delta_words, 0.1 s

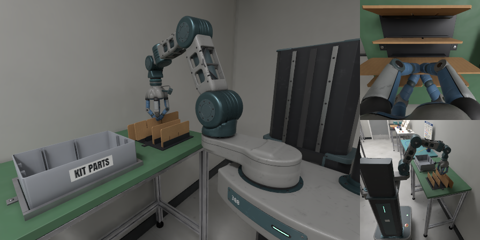R -118 196 856, 0 100 0, -100 0 -6, 4, tips 0 -11 155, 11 0 157, 0 12 156, -12 0 156. Base. Camera 307, -1 24 97, 100 3 0

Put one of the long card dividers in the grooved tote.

R up 24 close 4t500521485i464500472m500466473r533500474 B500500500
